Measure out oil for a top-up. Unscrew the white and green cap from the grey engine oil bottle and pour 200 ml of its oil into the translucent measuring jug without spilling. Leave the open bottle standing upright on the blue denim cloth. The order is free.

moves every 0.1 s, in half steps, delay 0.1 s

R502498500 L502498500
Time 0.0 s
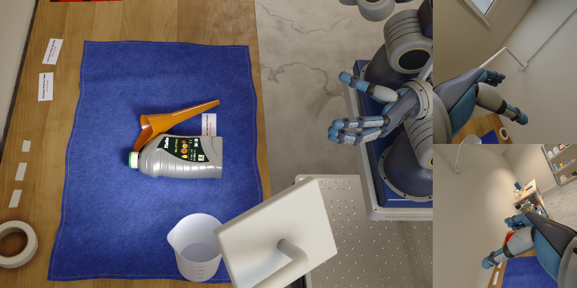C557 R542678476400504504505505600081t513490603i518589604m503590605r489590602e659646467 L556660369403496524524502597080t513510603i518411604m503411605r489410602e684658409

Rm500499500
Ri498500500m500484499r500491501
Ri496500500m500463488r500464495
Ri496500500m501453468r502446473
Ri497500500m502464463r502456456
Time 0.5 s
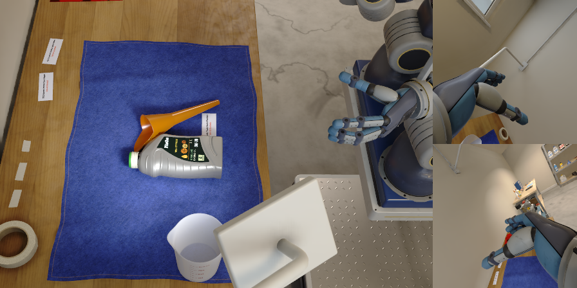C557 R542678476400504504505505600073t513490603i515589604m503562599r489566601e659646467 L556660369403496524524502597080t513510603i518411604m503411605r489410602e684658409

Rm501484473r502480460
Rm501496488
Rm500499494
Rt500501500i500499500m500500496r500500498
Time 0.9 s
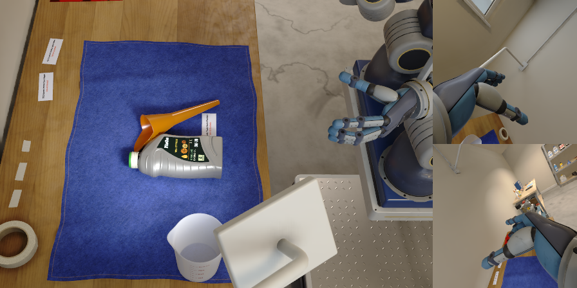C557 R542678476400504504505505600061t513490603i513589604m505537566r491534557e659646467 L556660369403496524524502597080t513510603i518411604m503411605r489410602e684658409

R495502493502496498500t500512501i500489501r500500499
R484506485509492495500t500514501
R470510473516486490500t500507501
R460514461521480485500t500505500i500495500
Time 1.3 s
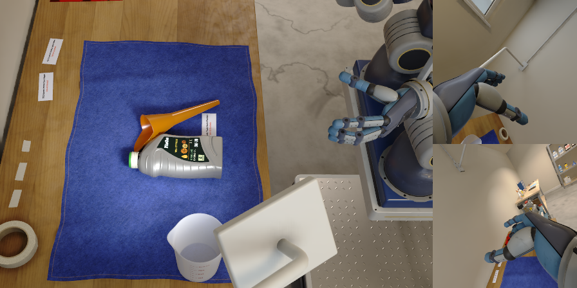C557 R539679474400506501501500600045t513501604i513579605m505537563r491534556e657645467 L556660369403496524524502597080t513510603i518411604m503411605r489410602e684658409

R453518454523476483500t500506501i500492501m500500499r500500499
R451518451525476484500t500517500i500482500m500500497r500500498
R449516451525476484500t500506500i500493500m500500499r500500499
R449516451525474484500t500496499i500505499m500500501r500500501
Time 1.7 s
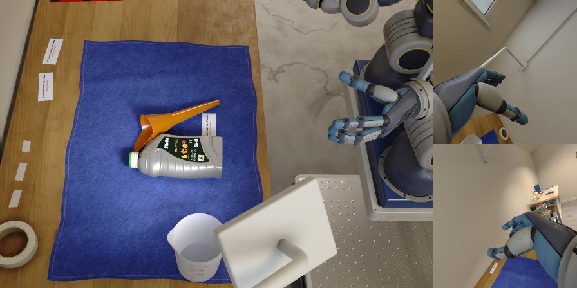C557 R528683463403520486483484597028t513511605i513566606m505537561r491534555e647643468 L556660369403496524524502597080t513510603i518411604m503411605r489410602e684658409

R451516453525474484500i500510500r500500501
R453516454525476484500
R453518454525476484500t500498500
R455522454525474486500
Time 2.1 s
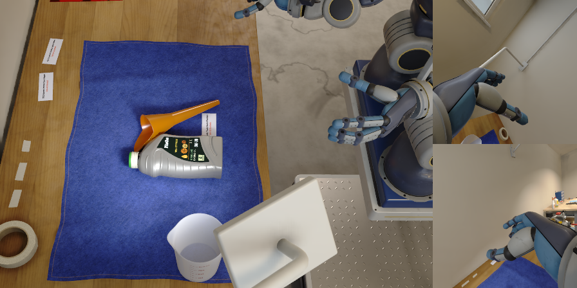C557 R517688453410536474462470588039t513504604i513574605m505537562r491534555e636641468 L556660369403496524524502597080t513510603i518411604m503411605r489410602e684658409

R458524457525474486500
R462526457525474486500
R464528458524472488500
R466532460524472490500
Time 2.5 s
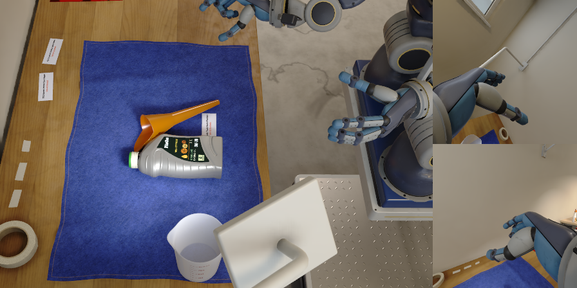C557 R508694443421551465443460572039t513504605i513574605m505537562r491534555e625641469 L556660369403496524524502597080t513510603i518411604m503411605r489410602e684658409

R468534460526472490500
R470534461526472490500
R470534461524474492500
R470536463524474492500
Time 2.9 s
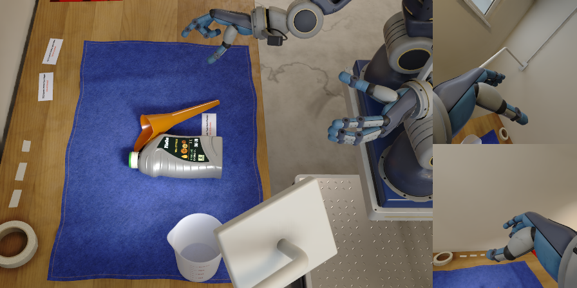C557 R501703434433564461427453549039t513504605i513574605m505537562r491534555e615642469 L556660369403496524524502597080t513510603i518411604m503411605r489410602e684658409

R472538463526472492500
R473538465526470492500
R475538468523470494500
R476538472523472494500
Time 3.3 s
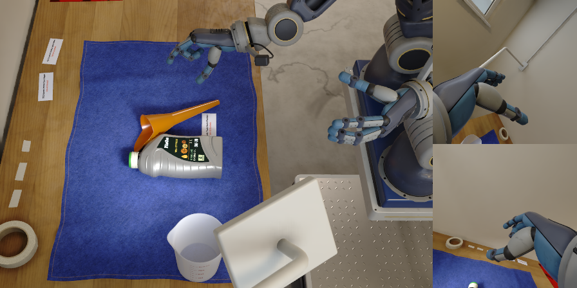C557 R495712426446575462416451523039t513504605i513574605m505537562r491534555e603644470 L556660369403496524524502597080t513510603i518411604m503411605r489410602e684658409

R478540474525472496500
R480542476525470498500
R481544479523470498500
R483544481522470500500
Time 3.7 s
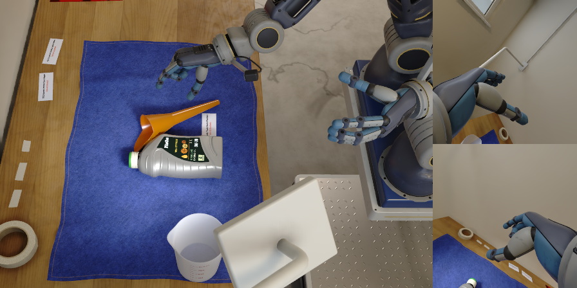C557 R490721421456583466412452495039t513504605i513574605m505537562r491534555e592648471 L556660369403496524524502597080t513510603i518411604m503411605r489410602e684658409

R483544481522468500500
R482544485522470500500
R482546487524470502500
R484548487524468502500
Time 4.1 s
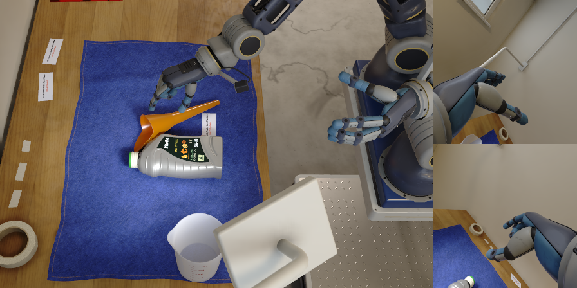C557 R486732417464589472416456467039t513504605i513574605m505537563r491534555e581654475 L556660369403496524524502597080t513510603i518411604m503411605r489410602e684658409

R483548493522470504500
R484548497521470506500
R486550502521468506500
R485552504521468506500
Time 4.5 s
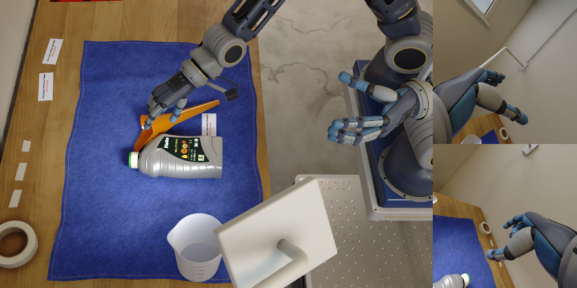C557 R482743416467592480428462441039t513504605i513574605m505537563r491534555e570663480 L556660369403496524524502597080t513510603i518411604m503411605r489410602e684658409

R485554506521470507500
R485556508521470507500
R484556512521470507500
R485558516521470509500
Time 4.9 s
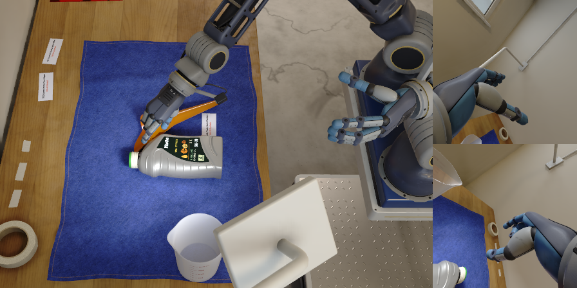C557 R478754417467593486444469423039t513504605i513574605m505537563r491534555e560675489 L556660369403496524524502597080t513510603i518411604m503411605r489410602e684658409

R485560518521468509500
R484564522521468509500
R486566526521470509500
R487568528520470511500
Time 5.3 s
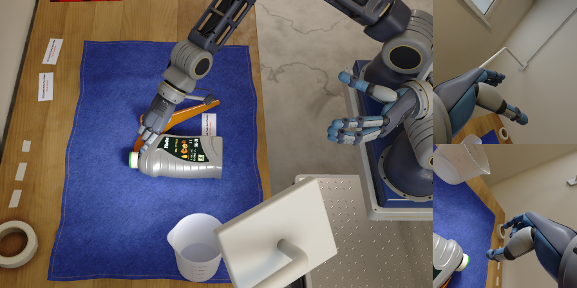C557 R474768421463593493466480408039t513504605i513574605m505537563r491534555e551692498 L556660369403496524524502597080t513510603i518411604m503411605r489410602e684658409

R485568530520470511500
R485570532522470512500
R488560526518474511500
R493546521513482508500
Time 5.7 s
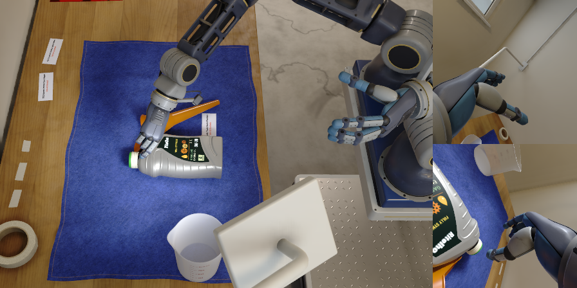C557 R470785429455589499492495400039t513504605i513574605m505537563r491534555e547710505 L556660369403496524524502597080t513510603i518411604m503411605r489410602e684658409

R496526513510488504500
R499508506
R502500500
hold
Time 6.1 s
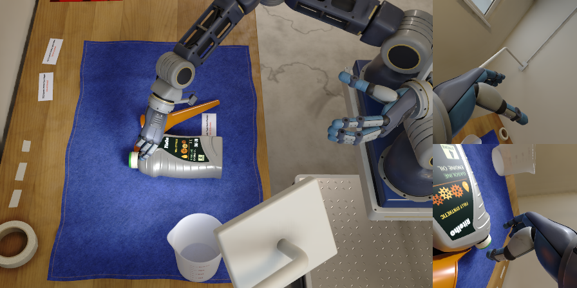C557 R469790431453588501499500400039t513504605i513574605m505537563r491534555e546718506 L556660369403496524524502597080t513510603i518411604m503411605r489410602e684658409

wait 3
R502496498
hold
R502496498
hold
hold
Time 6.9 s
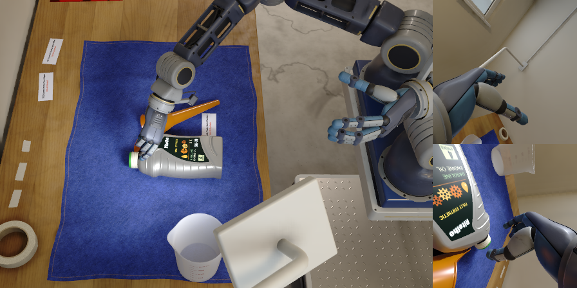C557 R469790431453588501499500400039t513504605i513574605m505537563r491534555e546717506 L556660369403496524524502597080t513510603i518411604m503411605r489410602e684658409

R498508500
R494522499500500502500
R486538498
R482548497
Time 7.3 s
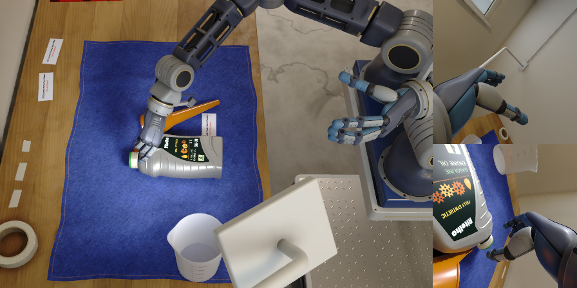C557 R468793431453588501499500400039t513504605i513574605m505537563r491534555e545719506 L556660369403496524524502597080t513510603i518411604m503411605r489410602e684658409

R482546497
R484536499
R486528502
R488524500
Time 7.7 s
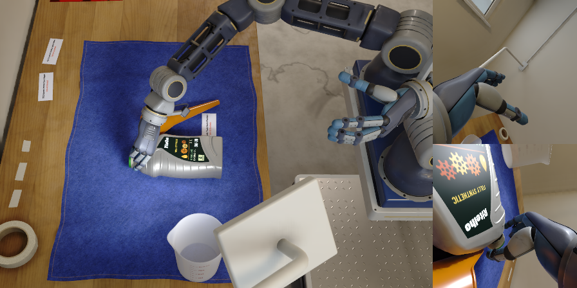C557 R464803430453588501499500400039t513504605i513574605m505537563r491534555e543729502 L556660369403496524524502597080t513510603i518411604m503411605r489410602e684658409

R492516499
R496510499
R498504500
R500500500
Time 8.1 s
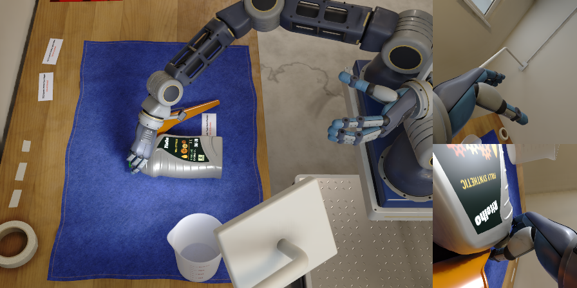C557 R462806430453588501499500400039t513504605i513574605m505537562r491534555e543734501 L556660369403496524524502597080t513510603i518411604m503411605r489410602e684658409

hold
hold
Rm501499500
Rt500505500i500495500
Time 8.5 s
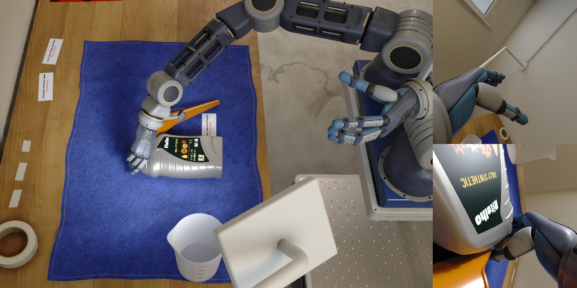C557 R462806430453588500499500400039t513504605i513574605m505537562r491534555e543734500 L556660369403496524524502597080t513510603i518411604m503411605r489410602e684658409

hold
hold
Rt500503500i500495500m499500500
Rt500503500i500495500
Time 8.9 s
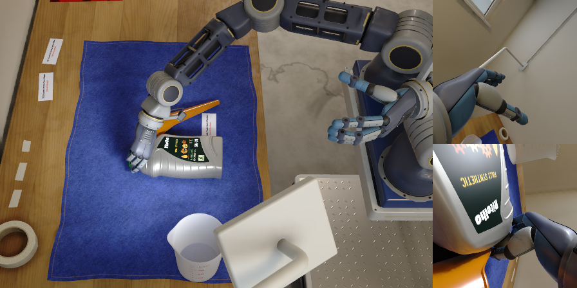C557 R462806430453588501499500400032t513508605i513569605m506536562r491534555e543734500 L556660369403496524524502597080t513510603i518411604m503411605r489410602e684658409

Rt500503500i500495500
Rt500504500i500495500
Rt500504500i500495500
Rt500504500i499500500
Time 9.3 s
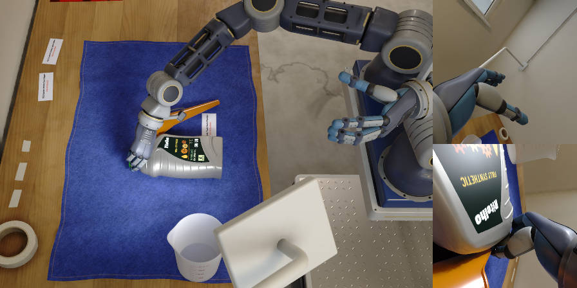C557 R462806430453588501499500400026t513512605i513564606m505536562r491534555e543734500 L556660369403496524524502597080t513510603i518411604m503411605r489410602e684658409

Rt500504500i500501500
Rt501518496i502480495m500500499r500500499
Rt503536487i505461484m501500498r500500497
Rt506548475i509452471m501500497
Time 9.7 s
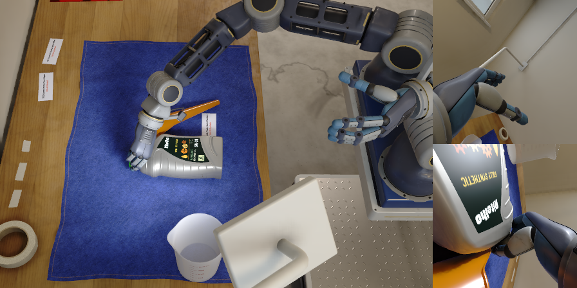C557 R462806430453588501499500400022t513515605i513564605m505536562r491534555e543734500 L556660369403496524524502597080t513510603i518411604m503411605r489410602e684658409

Ri508454471m500500497
Rt506548473i508453469r500500498
Rt506547474i509452470m500500497r500500498
Rt506545475i509450470r500500498
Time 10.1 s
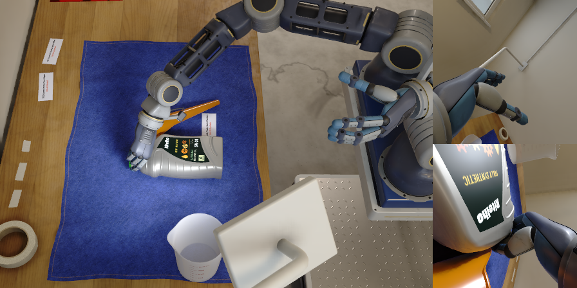C557 R462807430453588501499500400019t513519604i513564604m505537558r491534552e543734500 L556660369403496524524502597080t513510603i518411604m503411605r489410602e684658409

hold
Rt506543476i509448469m500500498r500501498
R502494500
R504482501500500502500
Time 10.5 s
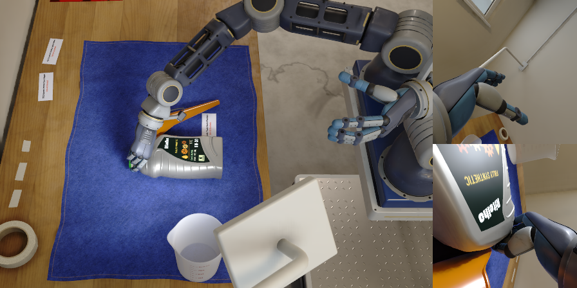C557 R462807430453588500499500400018t513520604i513566604m505537556r491534550e543735500 L556660369403496524524502597080t513510603i518411604m503411605r489410602e684658409

R508464499499500504500t506540479i509450472m500501498r500501498
R514444500499500506500t504534485i507454479m500500498
R520428499501500506500t503528489i506459484m500501498r500501498
R528424501501502506500t504533486i507455480
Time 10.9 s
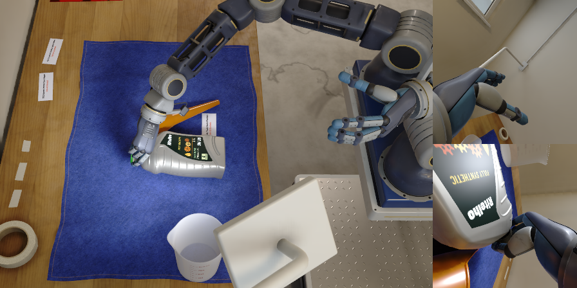C557 R464798430450587500500499400019t513520604i513565604m505537553r491536548e544729503 L556660369403496524524502597080t513510603i518411604m503411605r489410602e684658409

R533424499501502506500t505538481i508453476r500501499
R536428500501500506500t506544476i509452472
R541432499501500506500t506545474i509450470
R546436502501500506500
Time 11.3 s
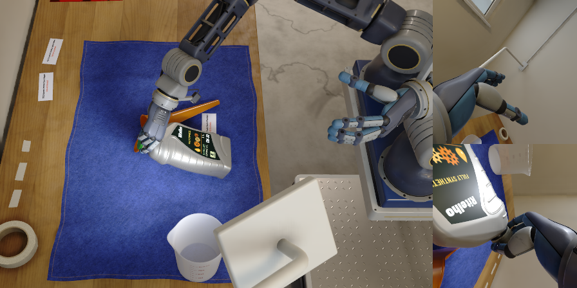C557 R470783430445584500499500400019t513519604i512564604m505538552r491537546e547710506 L556660369403496524524502597080t513510603i518411604m503411605r489410602e684658409

R551436498499500506500t506544475
R555442501501500506500t506542476i510448469
R559444499501500506500
R563448498501500506500
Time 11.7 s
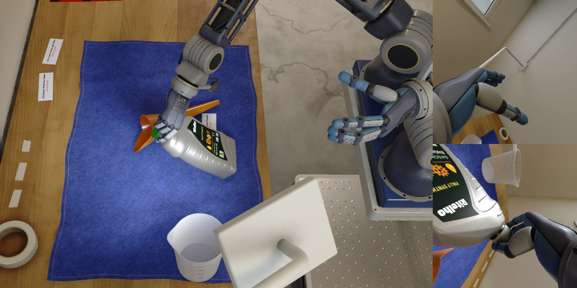C557 R480771430441581500499500400019t513521604i512566604m505538552r491537546e555691506 L556660369403496524524502597080t513510603i518411604m503411605r489410602e684658409

R565454498501500506500
R567458499501500506500
R571462499501500506500
R573468500501500506500
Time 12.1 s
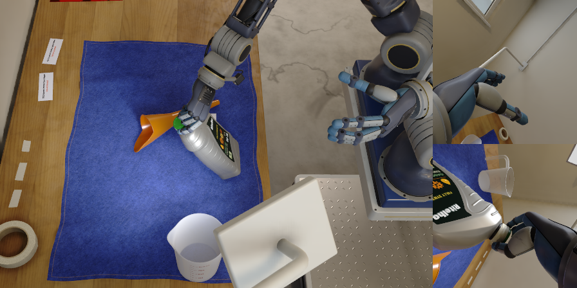C557 R495760430436577500499500400019t513521604i512566604m505538552r491537546e566671499 L556660369403496524524502597080t513510603i518411604m503411605r489410602e684658409

R573472500499500506500
R573476500499502506500
R571480499501502504500
R565484498501500504500
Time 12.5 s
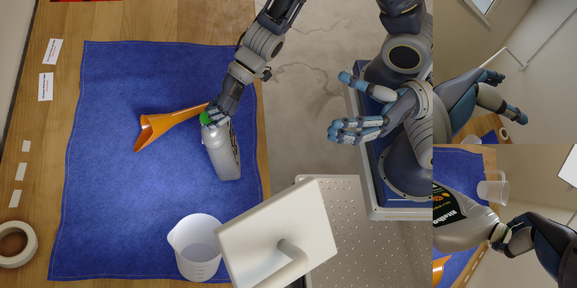C557 R511755430432574500499499400018t513521603i512566604m505538552r491537546e579658490 L556660369403496524524502597080t513510603i518411604m503411605r489410602e684658409

R557488499501500504500 L500500500
R553488499499500504500 L488506502494502497500
R551488498499500504500 L471514503487502492500
R543490499t502541476 L451524504480504489500
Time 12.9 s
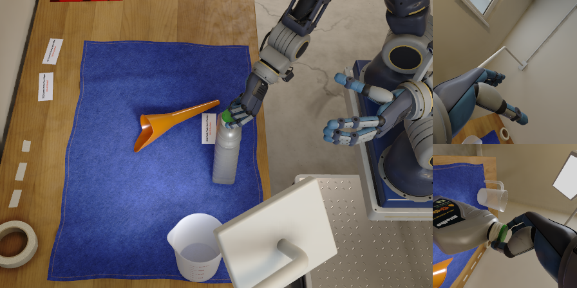C557 R522753430430571501499499400018t515521604i511566604m505538552r491537546e588651484 L553661369403498525525505597080t513510603i518411604m503411605r489410602e682657408

R531492499502498502500 L436534506476504486500
R516490499501498504500 L428542508474506484500
R504488501501500508500 L426546508472508483500
R498490502500498510500 L427552512474512484500
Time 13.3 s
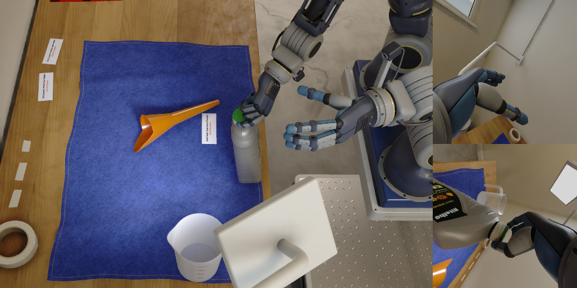C557 R527752430428569501499500400018t515522603i512566604m505538552r491537546e593648481 L541668371404512527529517594080t513510603i518411604m503411605r489410602e668649404

R494494501498498510500 L429558515476514484500
R489496502498496510500t501540477i510447469 L432562517478514484500
R486496502500496510500 L438566518480516485500
R483496503500494510500 L444570521484518485500
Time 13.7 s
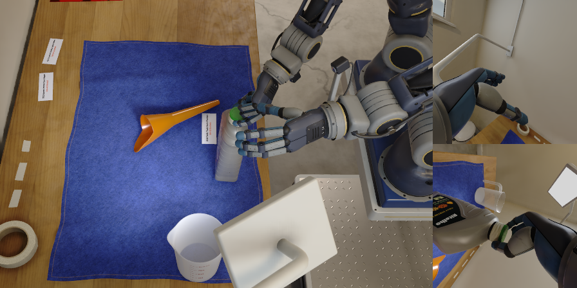C557 R525751430422563499501500400018t514522603i512566604m505538552r491537546e592649481 L523684374411531533542531585080t513510603i518411604m503411605r489410602e648643400

R481498503500494510500 L448572522486520486500
R475498504498494512500 L451576524488522488500
R473496502498492512500 L457580525490522488500
R475498504500492510500 L463582526492522487500
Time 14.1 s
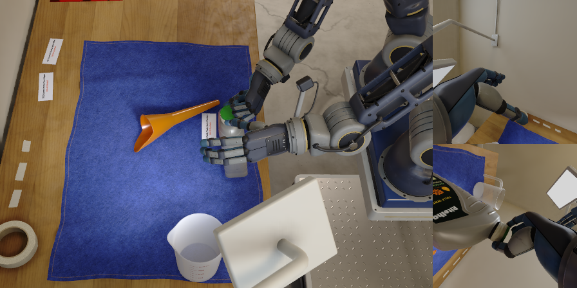C557 R519751431417556495506499400018t514522603i513566604m505538552r491537546e587652483 L512701380421544543558534574080t513510603i518411604m503411605r489410602e626641401

R477500504500494510500 L467582527496522487500
R481500503500496510500 L473586530498524488500
R486502502498496510500 L478586533498524488500
R489504502498496510500 L486586534502524488500
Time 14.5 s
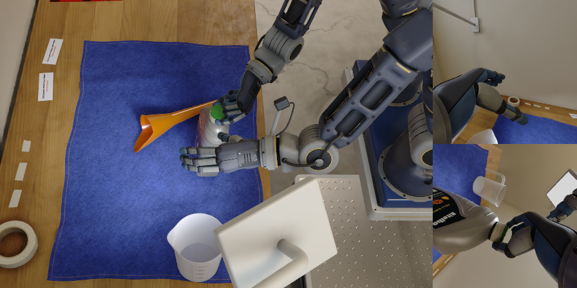C557 R514752431414549491510500401018t513522603i513567604m505538552r491537546e582655486 L505720386434553554573530561080t513510603i518411604m503411605r489410602e604645404

R491506503498496510500 L490588535504526488500
R494508499500498512500 L496588536506526489500
R498510500500500512500 L502586537508526489500
R502512500498500510500 L508586540510526489500
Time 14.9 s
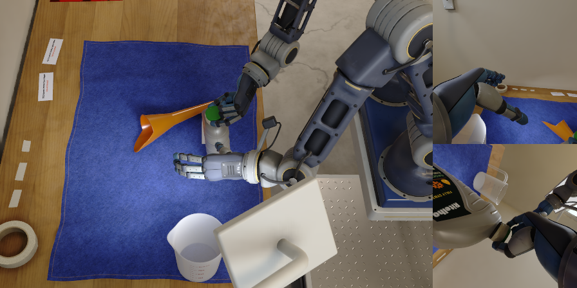C557 R511753431410543489513500401018t513522603i513567604m505538552r491537546e577659487 L503737394448556565585522548080t513510603i518411604m503411605r489410602e585653403

R504510501498500512500 L514586541512526490500
R504508501498500522500 L520582542514526490500
R504508501497500530500 L525580545516526490500
R504508501496500534500 L529580545518526491500
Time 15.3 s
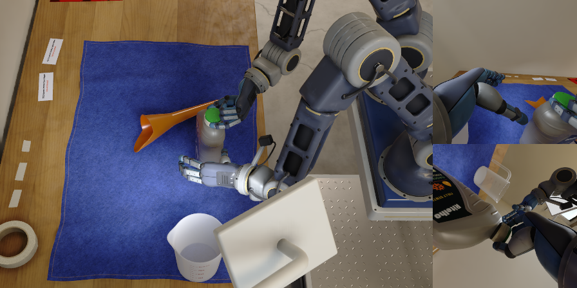C557 R511756431405529488513500401018t511522603i512567604m505538552r491537546e571663488 L507758404469552580595510530080t513510603i518411604m503411605r489410602e570664400

R504508501496500536500e447558516 L530574541518524491500e441568488
R506508501496500534500e451558514 L525558532513518492500
R504510503497500528500 L518542525509514493500
R504508501499500516500 L510520514507508497500
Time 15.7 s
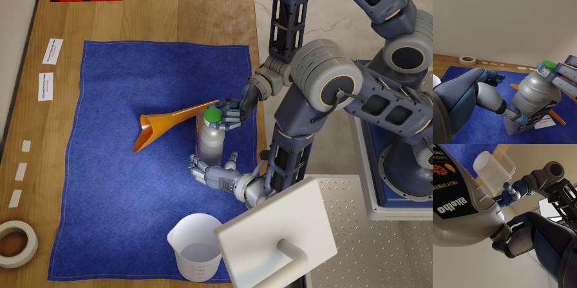C557 R511755431401504487513499401018t513522603i513567604m506539552r491537546e561673490 L513773413485544589599501516080t513510603i518411604m503411605r489410602e557678397

R504506501501500506500 L505504505
hold
hold
hold
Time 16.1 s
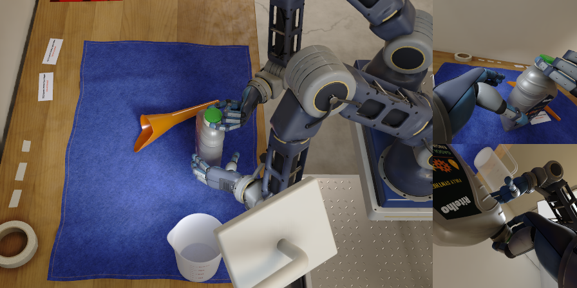C557 R511756431401499487513499401019t512522603i513567604m506539552r491537546e559677491 L514774414488542590599500513080t513510603i518411604m503411605r489410602e555681397

hold
hold
L502496498
hold
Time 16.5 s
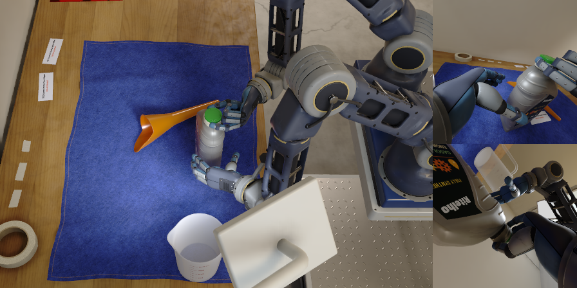C557 R511756431401499487513499401019t512522603i513567604m506539552r491537546e558677491 L514774414488542590599500513080t513510603i518411604m503411605r489410602e555681397

hold
hold
R496504501 L496514510
R489506502 L491532519498500500500
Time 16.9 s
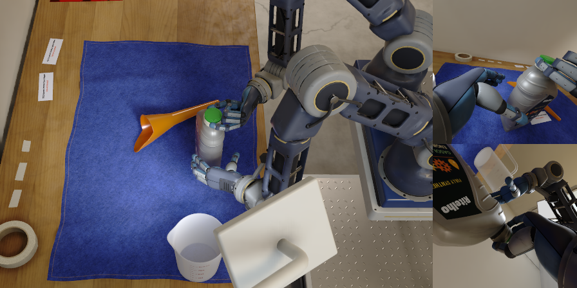C557 R511755431401499487513499401019t512522603i513567604m506539552r491537546e558677491 L514774414488542590599500513080t513510603i518411604m503411605r489410602e556681396

R491506503 L489544533
L489544545
L492538551
L494528550
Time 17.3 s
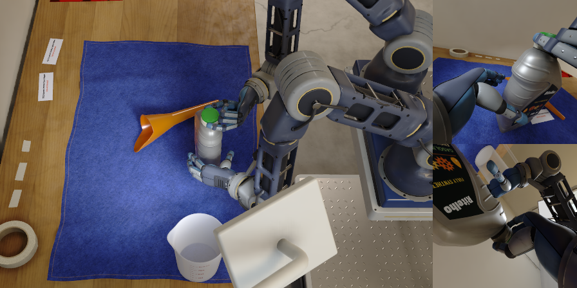C557 R509756431401499487513499401019t512522603i513567604m506539552r491537546e558677491 L511784422488543590599500513080t513510603i518411604m503411605r489410602e551688399

L496518538e492516527
L498510526e494512521
L500504514
hold
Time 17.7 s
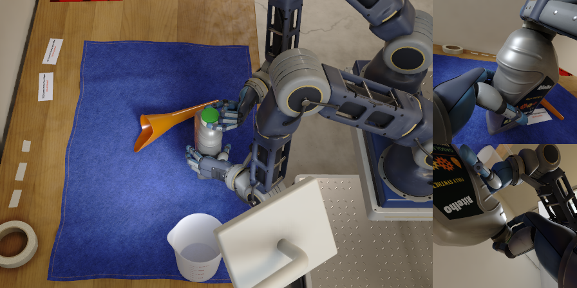C557 R509756431401499487513499401019t512522603i513567604m506539552r491537546e558677490 L510788429488543590599500513080t513510603i518411604m503411605r489410602e549692404

hold
hold
Lt500496501i500505501m500505500r500505500
hold
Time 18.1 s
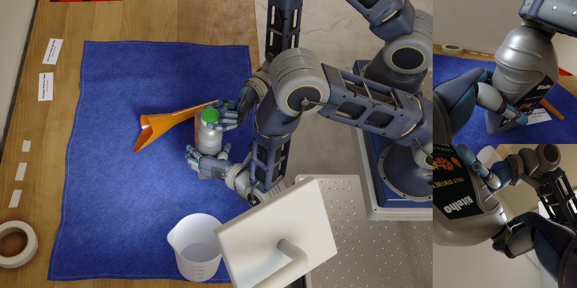C557 R509756431401499487513499401019t512522603i513567604m506539552r491537546e558677491 L510788429488543590599500513080t513510603i518411604m503411605r489410602e549692405

Li500506501m500505500r500505500
Lt500494500i500505500m500505500r500505500
Lt500494500i500505500m500505500r500505500
Lt500495500i500504500m500505500r500505500
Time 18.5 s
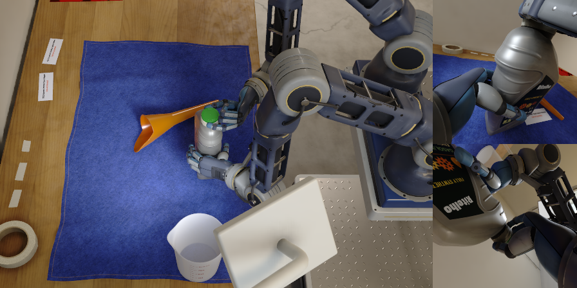C557 R509756431401499487513499401019t512522603i513567604m506539552r491537546e558677491 L510788429488543590599500513072t513504605i518419606m503418605r490417602e549692405

Lt500495500i500504500m500505500r500505500
Lt500494500i500504500m500505500r500505500
Li500504500m500505500r500505500
Lt500495500i500504500m500505500r500505500
